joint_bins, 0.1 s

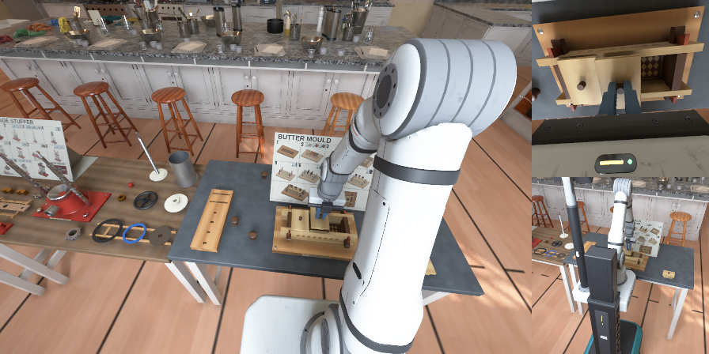R joints 0 21 132 0 27 1, 440 -1 925, 0 0 -100, -3 -100 0, 11. Torso joints 531. Base. Camera 4 157 1563, 69 6 -72, 8 -100 0

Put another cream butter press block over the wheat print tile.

128 130 128 128 126 128 0 128 128 128 128
